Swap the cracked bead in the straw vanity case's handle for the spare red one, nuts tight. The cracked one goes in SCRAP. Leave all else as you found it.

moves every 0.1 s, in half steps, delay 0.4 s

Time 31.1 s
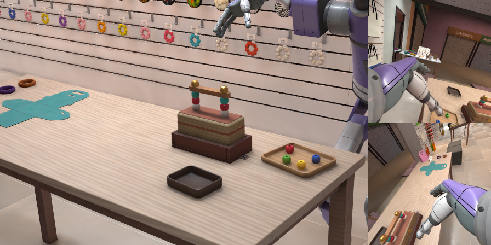C521 R533603723469565430420523556096t515488623i521606624m504606625r487607622e552567814 L619601633420560506527526593096t515512623i521394624m504394625r487393622e702645651

hold
B501499500
B502496500
B505491501
B507486501
B509481501
B511477502
B514474502
B516471502
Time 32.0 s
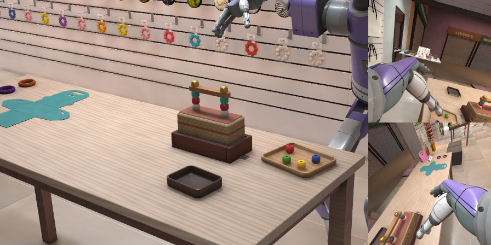C521 R531603724469565430420523556096t515488623i521606624m504606625r487607622e548567815 L617601633420559506527527593096t515512623i521394624m504394625r487393622e698645652

B517468503
B518465503
B518464503
B519463503
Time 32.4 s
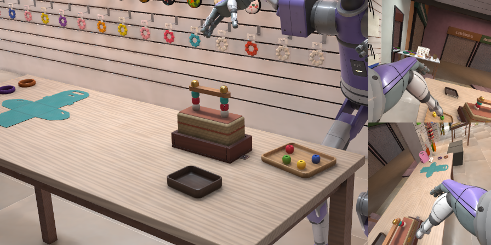C521 R520603726470565430420523555096t515488623i521606624m504606625r487607622e536567817 L606601636420560506526527593096t515512623i521394624m504394625r487393622e687645655

B520462503
B520462503
B519463503
B519463503
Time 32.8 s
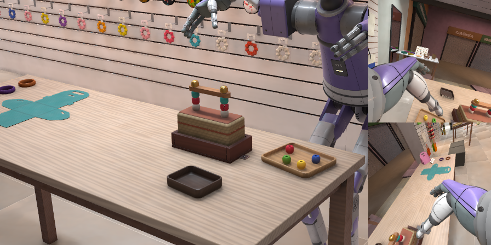C521 R504603729471565430419523555096t515488623i521606624m504606625r487607622e519567820 L591601639420560505525527593096t515512623i521394624m504394625r487393622e672645660

B518465502
B517467502
B516470502
B514473502
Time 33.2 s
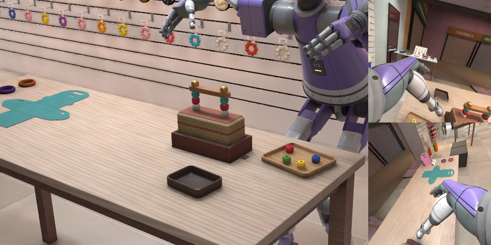C521 R488603732471565430419523554096t515488623i521606624m504606625r487607622e505567823 L576602643420560504525526593096t515512623i521394624m504394625r487393622e659645663

B512477502
B510480502
B508485501
B505490501
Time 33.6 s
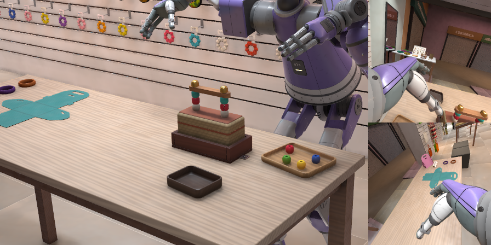C521 R471603735472565429419523553096t515488623i521606624m504606625r487607622e486567826 L560601646420560504524527593096t515512623i521394624m504394625r487393622e641645668

B503494501
hold
hold
hold
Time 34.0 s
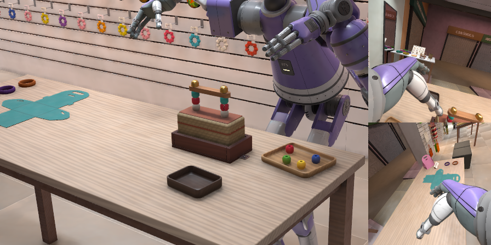C521 R463603736472565429418523553096t515488623i521606624m504606625r487607622e478567827 L551601648420560503524527594096t515512623i521394624m504394625r487393622e634645670

hold
Ri501500500r500495501
Rm501500500r500472499
Ri502500500m502500500r501440477
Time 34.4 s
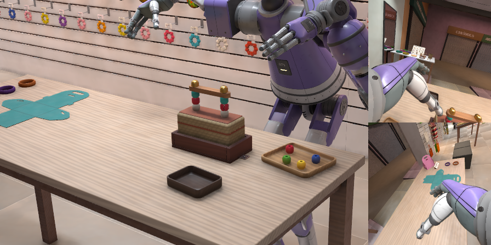C521 R462603736472565429418523553096t515488623i521606624m504606625r487607622e477567827 L551601648420560503523527594096t515512623i521394624m504394625r487393622e633645670

Rr502443452
Rr506470453
Rr502494470
hold
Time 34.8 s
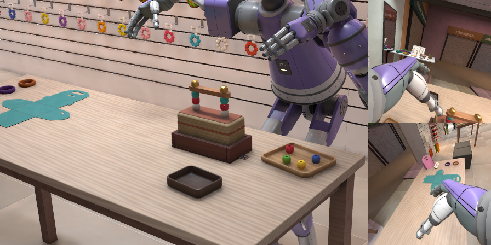C521 R462603736472565429418523553096t515488623i522605624m505606625r486585622e477567827 L551602648420560503523526594096t515512623i521394624m504394625r487393622e633645670

Rr500500495
hold
Li498500500m500513500r500505501
Li496500500m500539491r500528499
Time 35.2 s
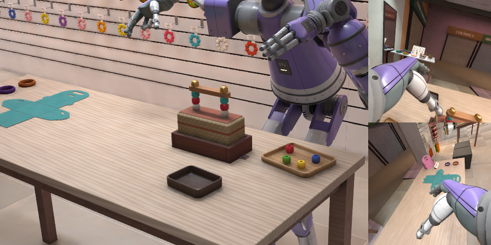C521 R462603736472565429418523553096t515488623i523606624m506606625r490541571e477567827 L551602648420560503523526594096t515512623i521394624m504394625r487393622e633645670

Li495500500m501556468r501560478
Lm502544454r502557452
Li498500500m502521461r505531452
Lm501505481r501506469
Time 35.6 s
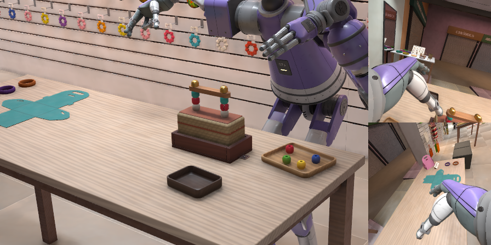C521 R462603736472565429418523553096t515488623i523606624m506606625r490541567e477567827 L551602648420560503523526594096t515512623i520394624m504403625r487397622e633645670

Lr500500490
Lm500500498r500500495
Rt500504501i500493501m500496500 L503508496503500501500t500496501i500504501m500500499
Rt500510501i500487501m500490500 L507532488511502499500t500490502i500510502
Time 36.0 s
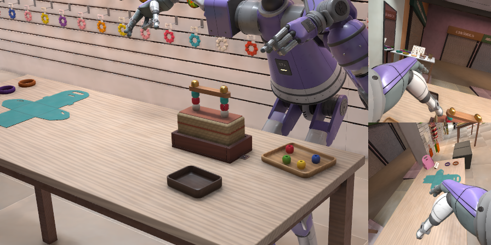C521 R462603736472565429418523553096t515488623i523606624m506606625r490541567e477567827 L551602648420560503523526594071t515512623i516396624m506456581r490460578e633645670

Rt500511501i500486501m500488500 L512558479521506498500t500488501i500512501
Rt500513500i501489500m500488500 L514578471528508497500t500487500i500513500
Rt500512500i501489500m500488500 L518584469530508498500t500490500i500511500
Rt500512500i500489500m501488500 L516572474526506498500t500489500i500512500
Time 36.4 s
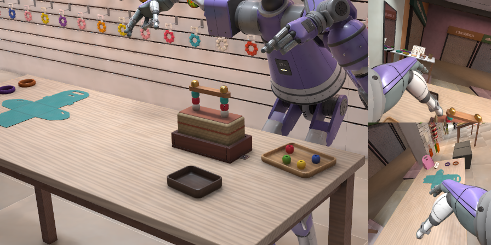C521 R462603736472565429418523553096t515490624i523600625m506604625r490541567e477567827 L551603648420559504524525594067t515510624i515398625m506457574r490460566e634647671

Rt500513500i500489500m501488500 L512548483517504498500t500488500i500512500
Rt500511500i500490500m500488500 L505524491t500489500i500511500
Rt500510500i500494500m500495500 L501506497502500499500t500491500i500505500
Rt500502500i500496500m500495500 Lt500500499i500503500
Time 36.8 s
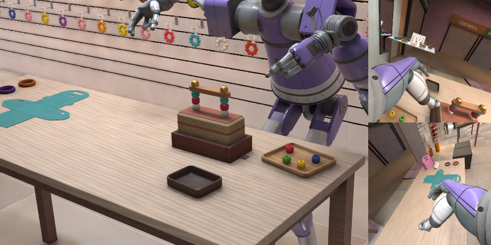C521 R462603736472565429418523553068t515505624i524586626m506589625r490541567e477567827 L554617643421558519529508596046t515496625i515413625m506457574r490460566e637654677

Rt500502500m500496500 Lt500488498i501516497m500500498r500500498
Rt500505499i500496499m500496499r500500499 Lt500498500i500501500m500499500r500500501
R500502500499500498500t500502500i500500499m500499500 Lt501490499i501508499m500500499r500500499
R500504500497500495500i500501500 Lt500503501i499493501m500500501r500500501
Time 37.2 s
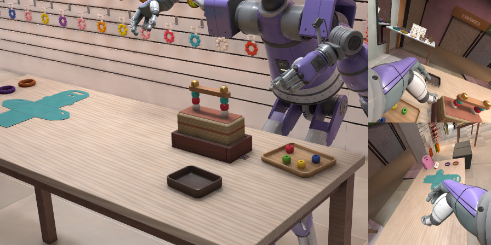C521 R462603736472565429418523553041t515519624i524573626m506575625r490541567e477567827 L556624641422557525531500595026t515482625i516426626m506457574r490460566e638657680

R501508502495502489500e500506509
R504512503489504483500e502508513
R505516502486506476500e501514520
R506520499481508467500e500520522
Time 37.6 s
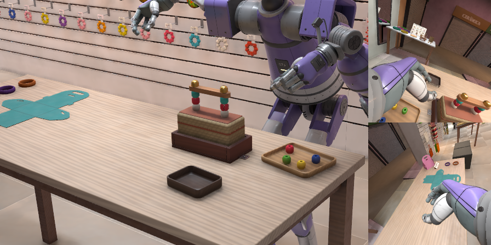C521 R462603736473565429419524553034t515522624i524571625m506572625r490541566e477568828 L556624641422557525530500595014t516474624i516434625m506456573r490460565e638657680

R510522497476508461500e500526527
R515520495471510454500e499532530
R520518490467512447500e499536530
R523512484463514438500e496544529
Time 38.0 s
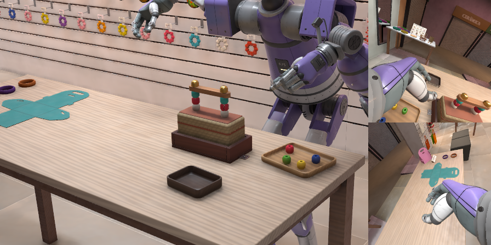C521 R463606736480562424425540553036t515522624i524572625m506572625r490541566e477571831 L556624641422557525530500595022t515479625i515428625m506456574r490460566e638657680

R527504478457514432500e495550527
R529492472452516426500e495556525
R531480467448518417500e493564521
R526466463447518410500e489568514
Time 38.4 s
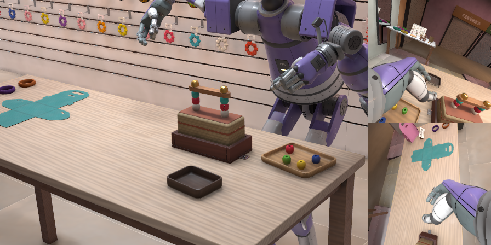C521 R467610734493548413450574545036t515522624i524572625m506572625r490541566e477578837 L556624641422557525530500595022t515479625i515427625m506456574r490460566e638657680

R520450459444518400500e486576507
R510436457443518394500e481580494
R497430457447516388500e479582486
R483426457450514380500e475580472
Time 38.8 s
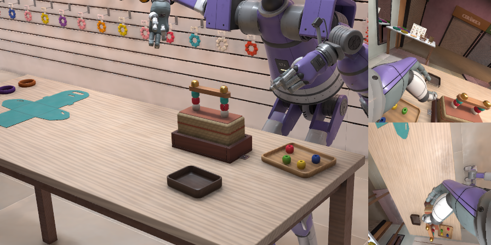C521 R474606727500515401506599515036t515522624i524572625m506572625r490541566e475591842 L556624641422557525530500595022t515479625i515427625m506456574r490460566e638657680

R467430456455512377500e474572457
R456438448460508370500e472568447
R449456438470504367500e469560428
R456476424478502370500e469554415
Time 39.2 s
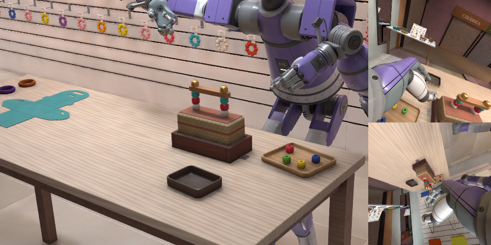C521 R474591718483481403575561475036t515522624i524572625m506572625r490541566e471607839 L556624641422557525530500595022t515479625i515427625m506456574r490460566e638657680

R476496407485502385500e469546401
R508512394494502407500 L500500500
R545526388507502432500
R580536387518504455500e487514370
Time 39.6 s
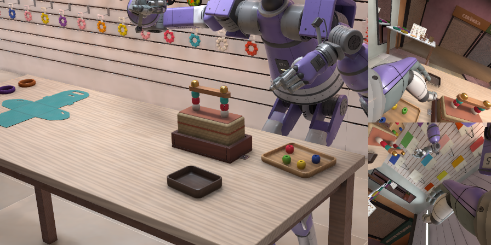C521 R465580709461483410591479464036t515522624i524572625m506572625r490541566e466617830 L556623641422557525530500595022t515479625i515427625m506456574r490460566e638657680

R605556397529510486500e496502370
R612576420536516523500e505492384
R606586443539524557500e512490394
R584588458544526563500e518484397
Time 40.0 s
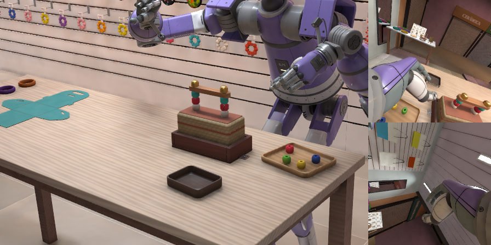C521 R468584684456514411550422463036t515522624i524572625m506572625r490541566e460625799 L555623641422557525530500595022t515479625i515427625m506456574r490460566e638657680

R550590453552524523500e525468396
R515578450551526464500e525456410
R503556456545528429500e523450429
R507540470537530417500e523450442
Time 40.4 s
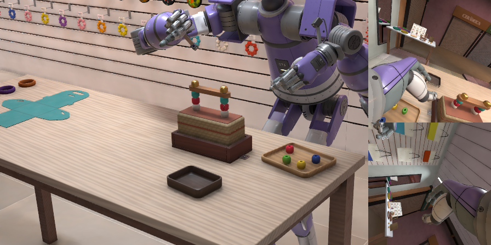C521 R487598669443525421555440441036t515522624i524572625m506572625r490541566e461624781 L556623641422557525530500595022t515479625i515427625m506456574r490460566e638657680

R521528479533532417500e525450447
R532520489531534422500e526450454
R542510495533538428500e531450454
R552500497533546432500e540446449
